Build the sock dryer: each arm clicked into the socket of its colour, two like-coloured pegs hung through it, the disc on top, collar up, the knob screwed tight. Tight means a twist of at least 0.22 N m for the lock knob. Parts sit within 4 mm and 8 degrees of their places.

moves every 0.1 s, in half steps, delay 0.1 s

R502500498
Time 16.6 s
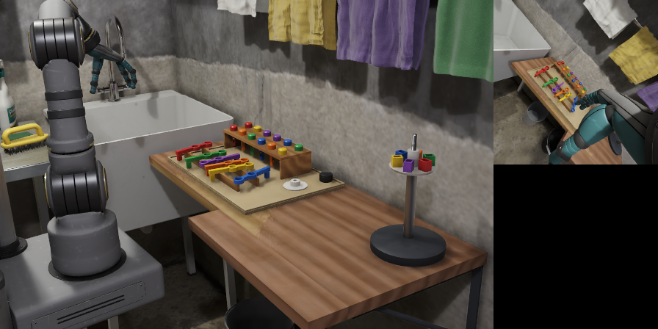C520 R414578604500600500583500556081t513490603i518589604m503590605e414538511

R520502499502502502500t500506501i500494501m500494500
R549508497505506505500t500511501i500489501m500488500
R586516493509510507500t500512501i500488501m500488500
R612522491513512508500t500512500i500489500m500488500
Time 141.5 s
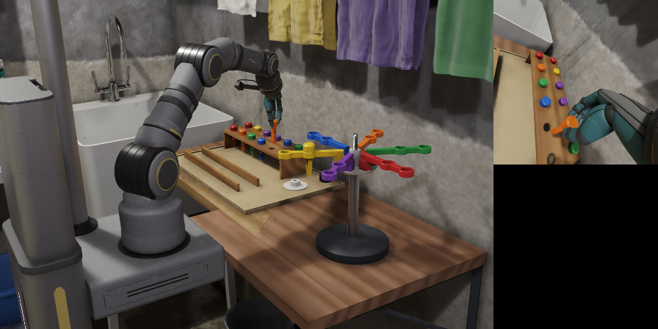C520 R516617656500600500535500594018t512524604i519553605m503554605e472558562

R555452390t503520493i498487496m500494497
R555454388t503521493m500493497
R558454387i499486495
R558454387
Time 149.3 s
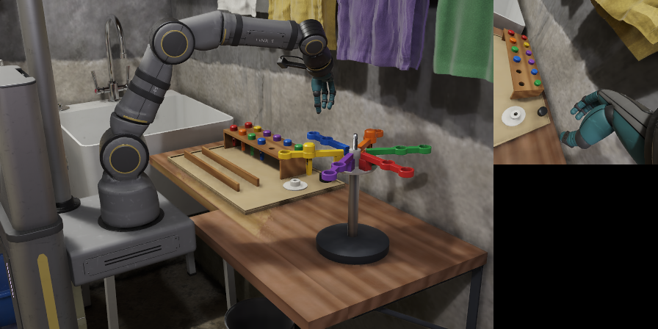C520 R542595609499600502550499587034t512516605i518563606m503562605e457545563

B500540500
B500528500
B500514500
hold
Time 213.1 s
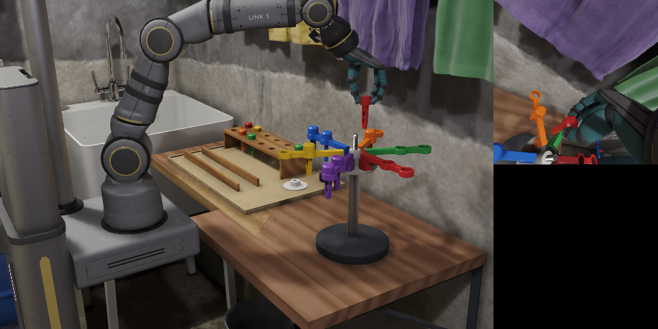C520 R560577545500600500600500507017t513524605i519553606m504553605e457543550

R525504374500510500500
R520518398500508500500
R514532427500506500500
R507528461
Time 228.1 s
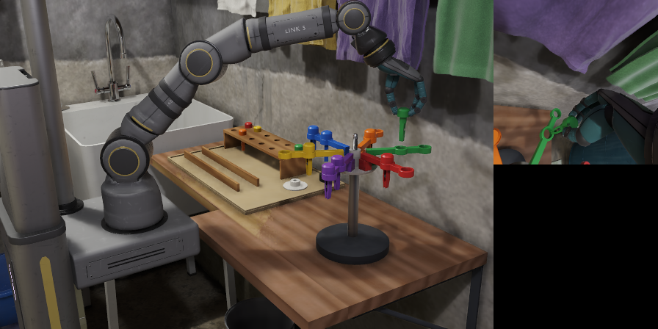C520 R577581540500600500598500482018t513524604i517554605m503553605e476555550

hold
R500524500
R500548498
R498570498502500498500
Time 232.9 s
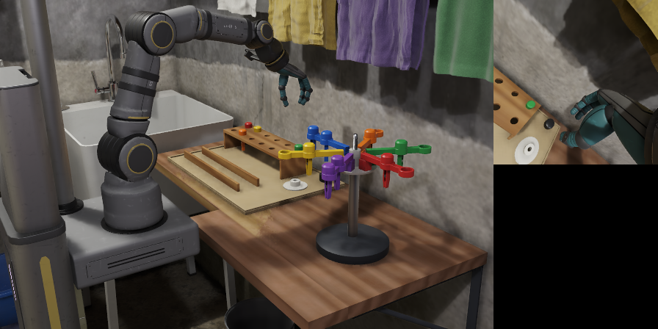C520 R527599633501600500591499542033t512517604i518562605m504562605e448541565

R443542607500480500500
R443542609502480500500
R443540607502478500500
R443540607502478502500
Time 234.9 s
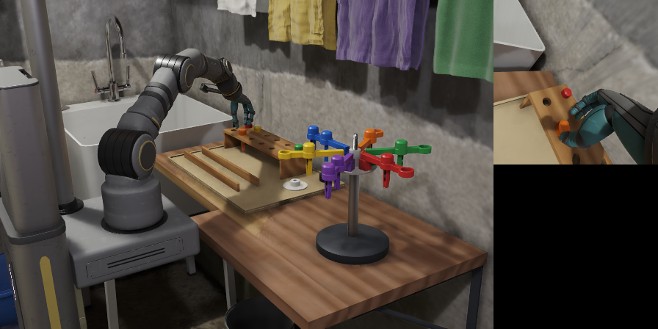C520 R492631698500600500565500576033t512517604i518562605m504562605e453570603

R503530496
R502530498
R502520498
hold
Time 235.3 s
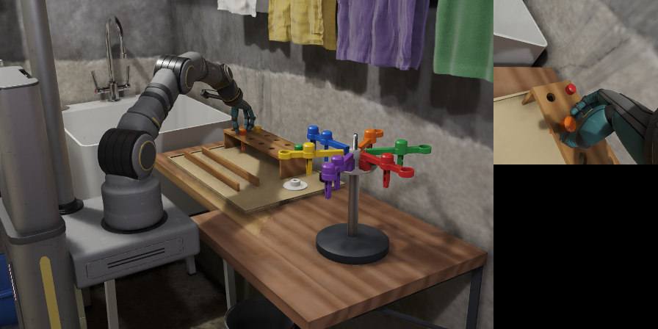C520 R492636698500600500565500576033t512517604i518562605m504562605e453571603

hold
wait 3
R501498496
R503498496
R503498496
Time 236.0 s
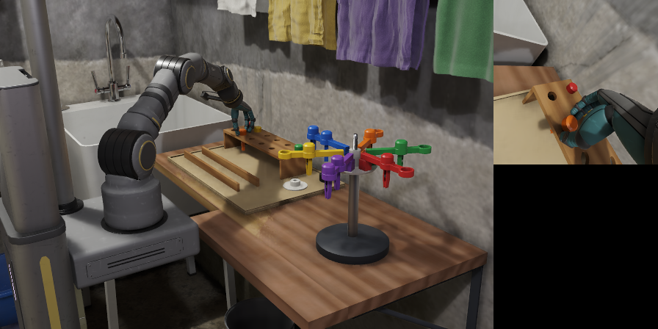C520 R492637698500600500565500576033t512517604i518562605m504562605e453572603

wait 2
Rt500506500i500495500m500495500
hold
Ri500495500m500495500
Rt500504500i500495500m500495500
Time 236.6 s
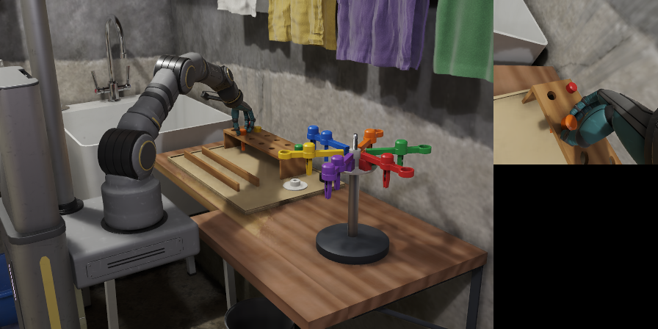C520 R492637698500600500565500576026t513520604i518559605m504559605e453571603

Rt500504500i500495500m500495500
Rt500499500i500499500m500494500
Ri500501500m500494500
Rt501505499i500496499m500499499
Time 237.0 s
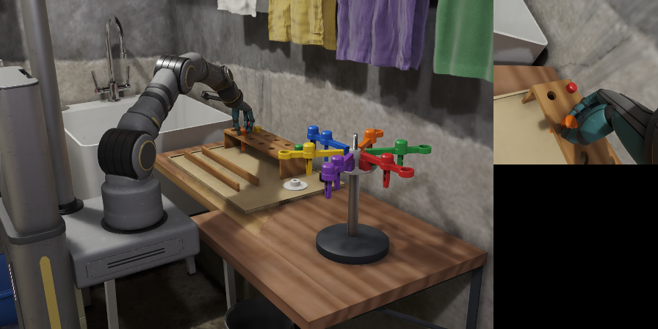C520 R492637698500600500565500576021t512522605i518556606m504554606e453571603

Rt501515496i500491497m500498498
hold
R500484498t501515496i499491497m500496498
R500458498t502515496i499490497
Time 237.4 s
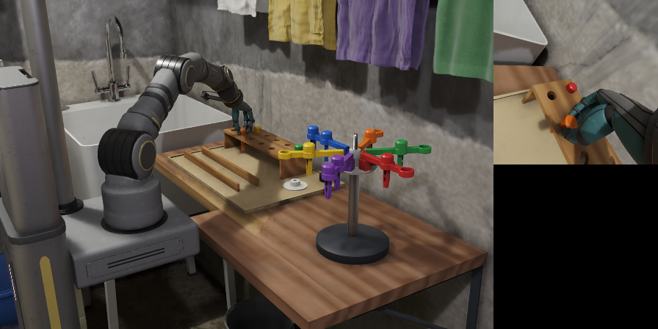C520 R492637698500600500565500576018t512523604i518555605m503553605e453572603

R500428498i499489497
R502408498t502515496
R510404483502504500500
R528416453500508500500t502516495i499488496
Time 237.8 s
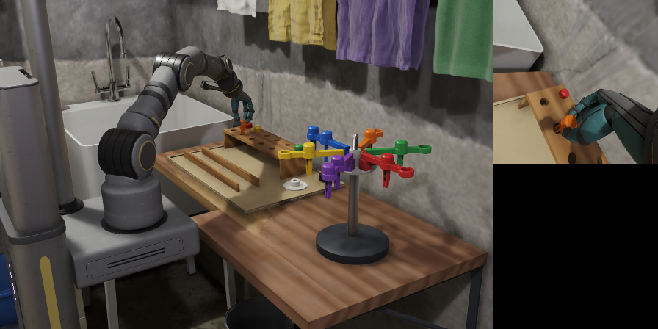C520 R492627698500600500565500576018t512524604i518555605m503553605e453569602

R547434424500514500500m500495498e510438443
R559448403500518500500t502517495
R565458394500520500500i500487496
R565462390500522500500t502518494m501495498
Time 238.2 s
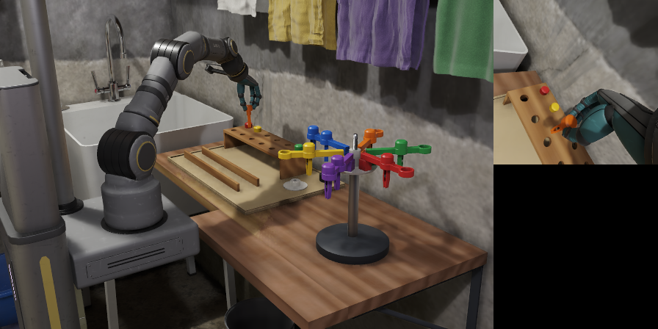C520 R499614687500600501570499571017t512524604i517555605m503552605e454559593

R567464390500522502500t502520493i499485495
R567464390498522502500
R569464390498522502500
R567464390498522500500
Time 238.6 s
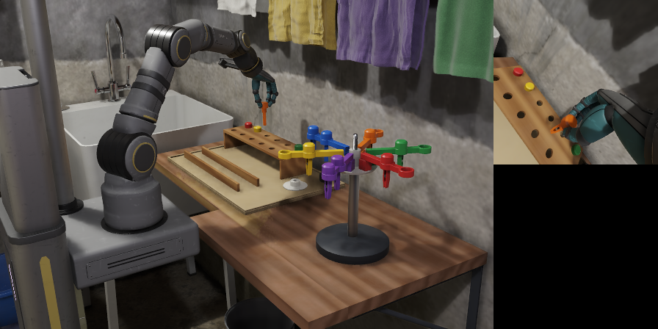C520 R511608668500600501579500561017t512524604i518555605m503552605e454550581

R567466390500522500500
R567466390500520500500
R567466390500522500500
R567464390498522500500
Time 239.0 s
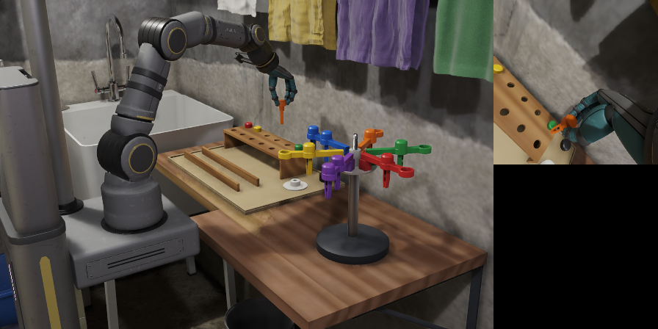C520 R523601648500600501586500550017t512524604i517555605m503552605e452545572

R567464390498522500500
R569464390500522500500
R569466390500522500500
R567464390500520500500
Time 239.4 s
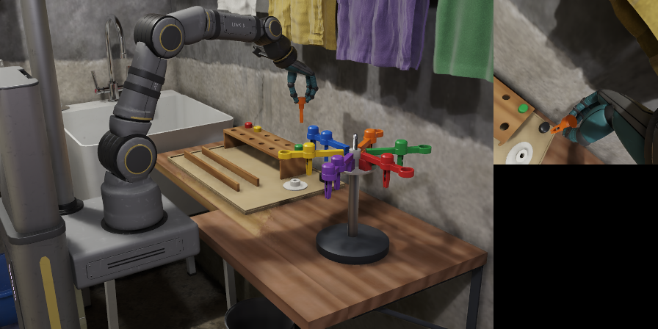C520 R535595629500600500592500538017t512524604i517555605m503552605e452543566

R567464392500520500500
R567464392498522500500
R567466390498522500500
R567466390500522500500
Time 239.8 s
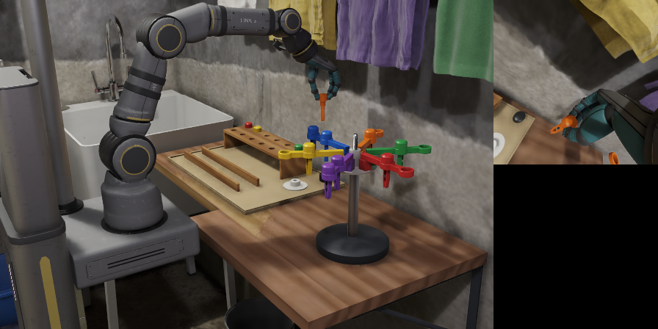C520 R547589610500600500597500526017t512524604i517555605m503552605e453543562

R569466390500522500500
R567464392500522500500
R567466392500522500500
R567466392500520500500
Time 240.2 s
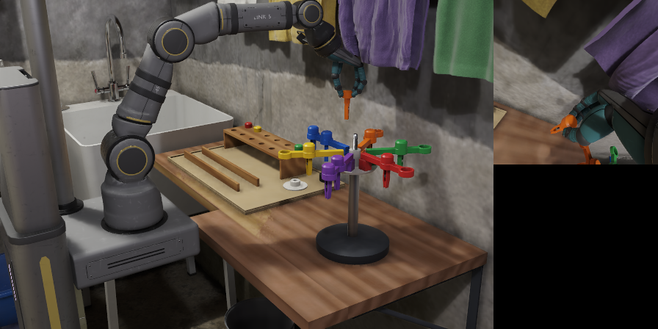C520 R559583591500600500599500513017t512524604i517555605m503552605e459545560

R559480403500518500500t503520493m500494498
R547502424498514500500
R529516451498510500500
hold
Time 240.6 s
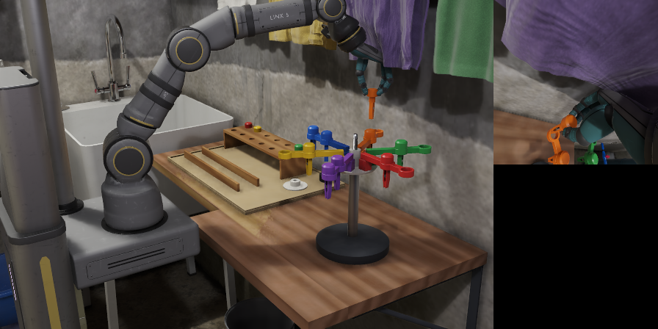C520 R569579573500600500600500501017t512524604i517555605m503552605e468549558

R505506493
hold
hold
hold
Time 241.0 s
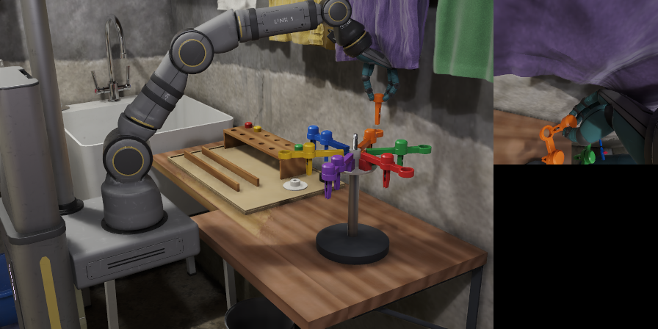C520 R571581570500600500600500499017t512524604i517555605m503552605e469550558

hold
R500500500
hold
hold
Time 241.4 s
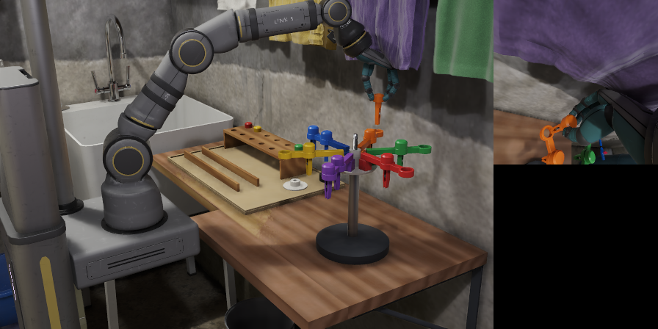C520 R571581570500600500600500499017t512524604i517555605m503552605e469550558

hold
R500500500
hold
hold
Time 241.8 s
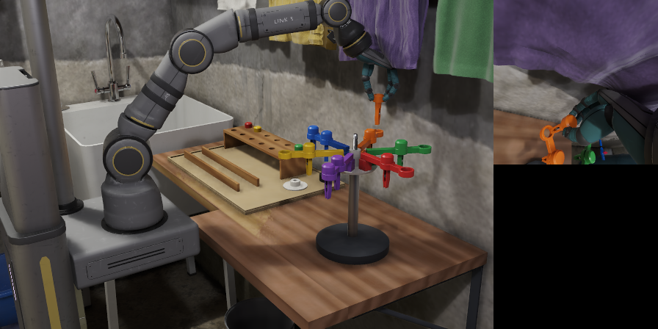C520 R571581571500600500600500499017t512524604i517555605m503552605e469550558

hold
hold
R500524500502500498500
R500548500
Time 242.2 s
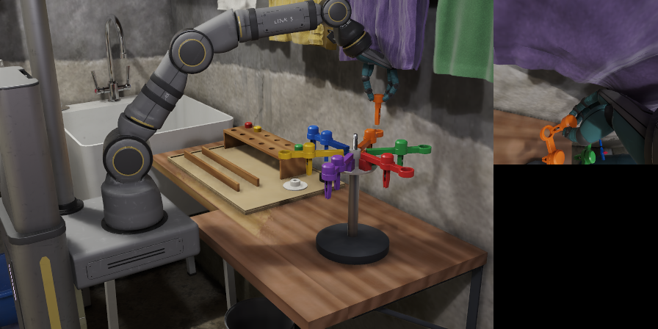C520 R571581571500600500600500499017t512524604i517555605m503552605e469550558

R500568500
R500572500502500500500
R500564500
R500550500
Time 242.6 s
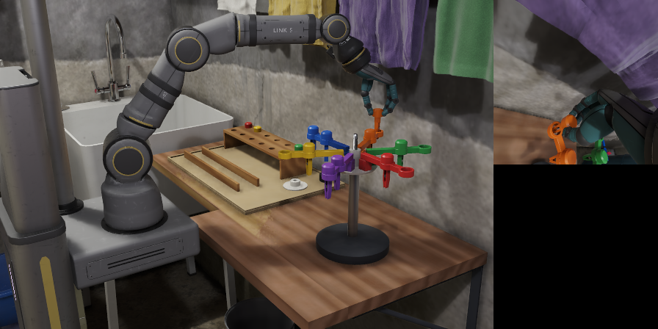C520 R571591571500600501600500499017t512524604i517555605m503552605e467549557

R500530500
R500514500
hold
hold
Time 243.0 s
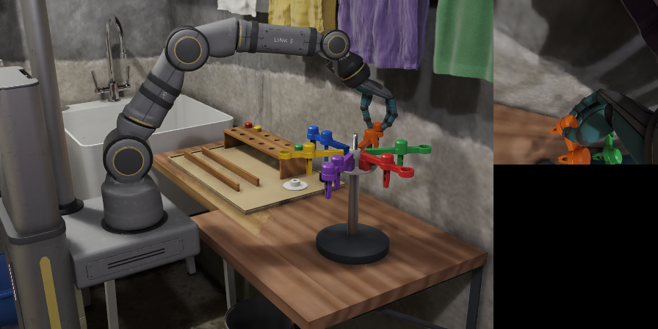C520 R571598571500600501600500499017t512524604i517555605m503552605e467549557

hold
hold
hold
hold
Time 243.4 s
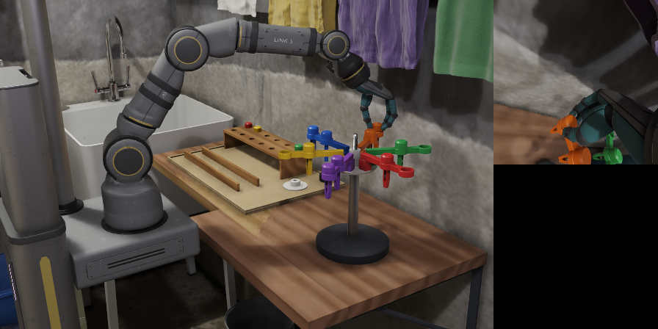C520 R571598571500600501600500499017t512524604i517555605m503552605e467549557

hold
hold
hold
hold
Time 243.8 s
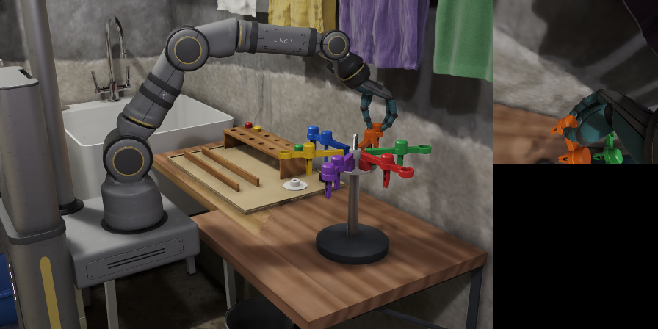C520 R571598571500600501600500499017t512524604i517555605m503552605e467549557

hold
hold
Rt501510497i500492498m500497499
Rt500499500i500499500m500499500
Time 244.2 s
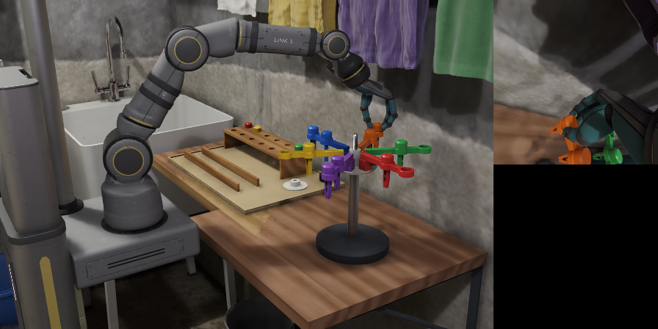C520 R571598571500600501600500499017t512524604i517555605m503552605e467549557

Ri500501500m500501500
Rt500499500i500502500m500502500
Rt500499500i500502500m500503500
Rt500498500i500503500m500503500
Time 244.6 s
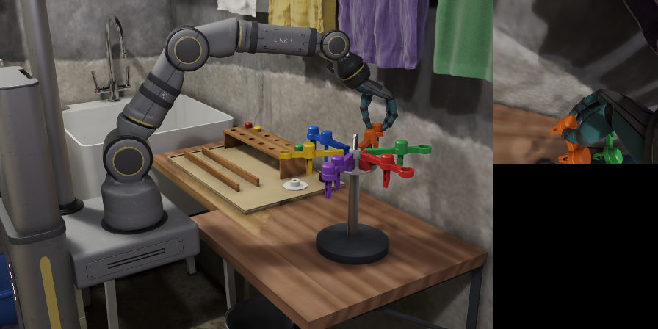C520 R571598571500600501600500499021t512522604i517557606m503553605e467549557

Rt500494500i500506500m500508500
Rt501495500i500504500
Rm501505500
hold
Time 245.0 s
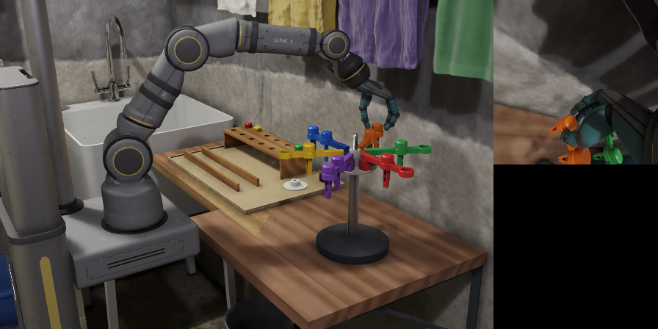C520 R571598571500600501600500499031t512517604i518562606m503560605e467549557

hold
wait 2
R500498500
R500486500
R500464502
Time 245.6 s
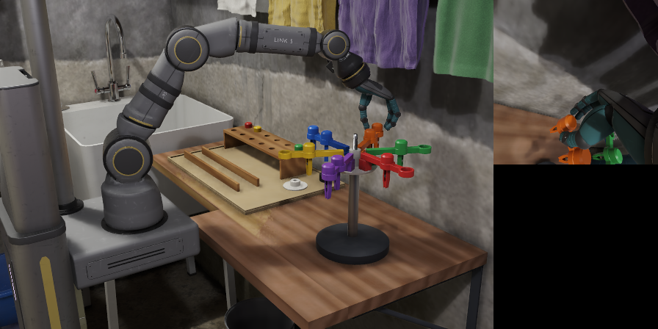C520 R571598571500600501600500499033t513516604i518562606m504562605e467549557

R491458519
R477472551
R463498580
R457522593
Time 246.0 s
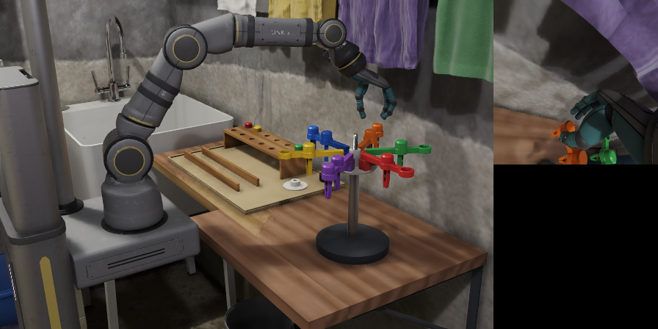C520 R568592576500600501600500499033t513516604i518562606m504562605e466548558

R460536589
R466536576
R477528553500500500500
R488514529
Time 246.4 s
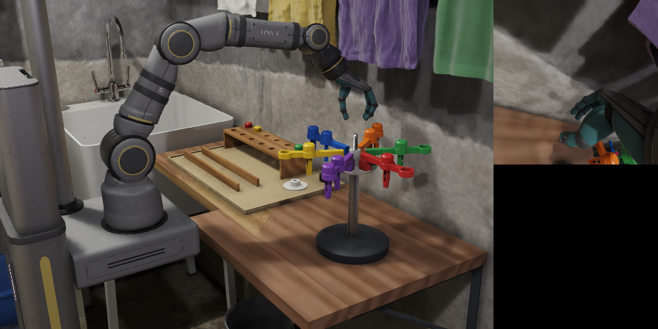C520 R561598591501600501600499499033t513516604i518562606m504562605e461546563

hold
hold
hold
B500501500
R500500498 B500508500
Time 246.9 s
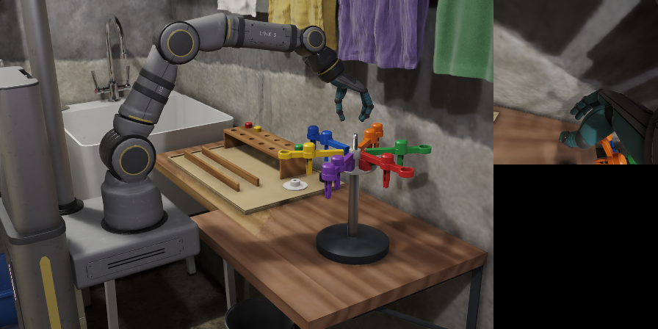C520 R560599593501600501600499499033t513516604i518562606m504562605e460546564

B500520500
B500534500
B500547500
B500555500
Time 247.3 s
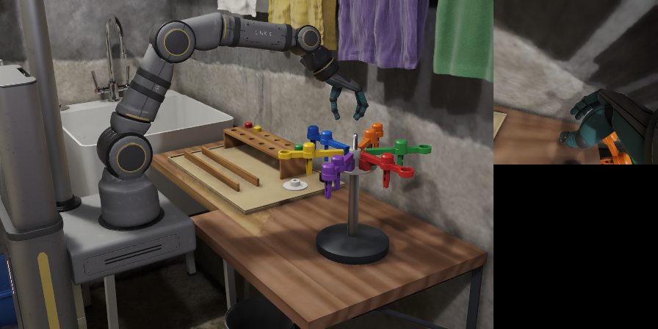C520 R557599600500600501600500499033t513516604i518562606m504562605e456546571

B500559500
B500560500
B500557499
B500549499
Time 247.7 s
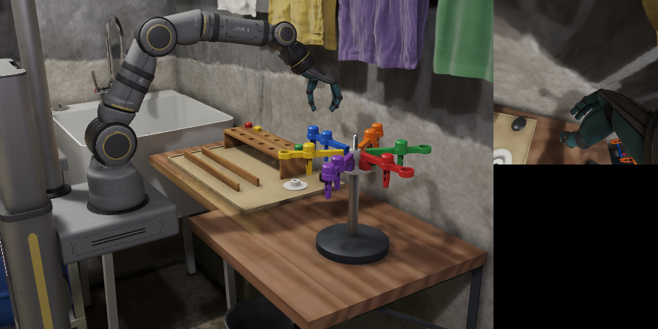C520 R543599625501600501600499499033t513516604i518562606m504562605e441546598

B499538500
B499525500
B500512500
hold
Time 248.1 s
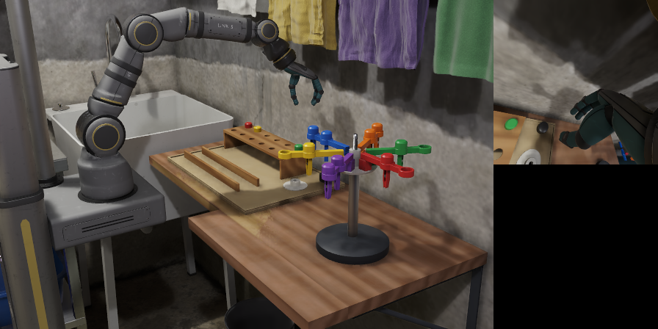C520 R535599637501600501600499499033t513516604i518562606m504562605e435546607

hold
hold
hold
hold
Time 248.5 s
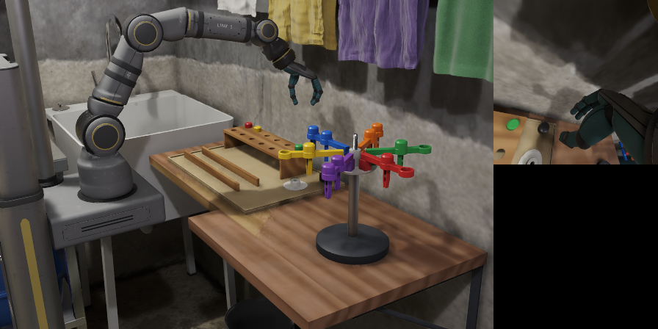C520 R536599637501600501600499499033t513516604i518562606m504562605e435546608

hold
R491508523
R477518549
R463530580
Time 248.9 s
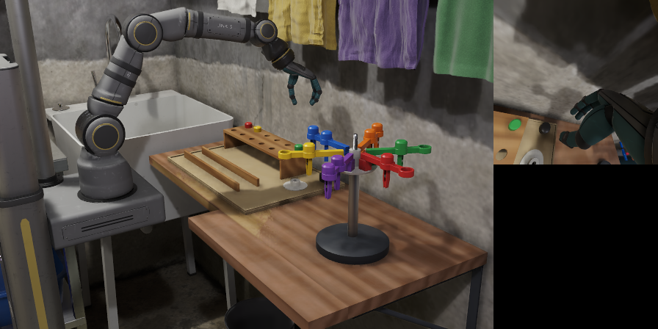C520 R535600639501600501600499499033t513516604i518562606m504562605e435546608

R454536599
R451540608
R449540612
R449540612
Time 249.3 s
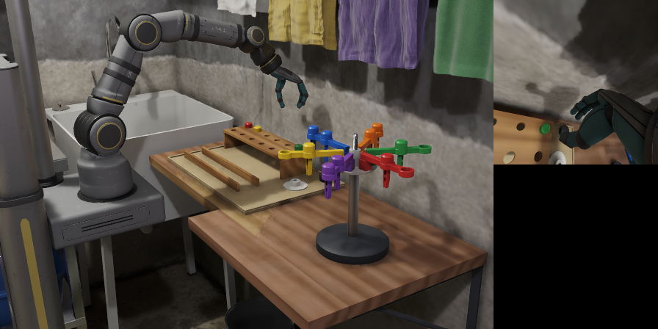C520 R527606657501600501600499499033t513516604i518562606m504562605e433547614

R448540614
R448542614498500502500
R448542614
R448542614
